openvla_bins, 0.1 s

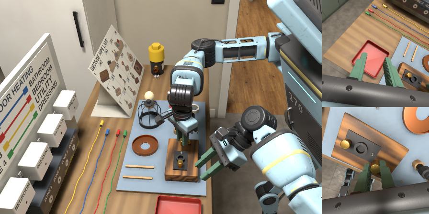R 78 120 1112, 5 76 64, -58 -50 64, 19. L 117 178 854, -66 67 34, -24 -61 75, 35. Base. Camera 927, -4 -77 -64

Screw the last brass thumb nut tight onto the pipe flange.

128 132 130 128 122 123 22 128 128 128 128 128 128 81 128 128 128
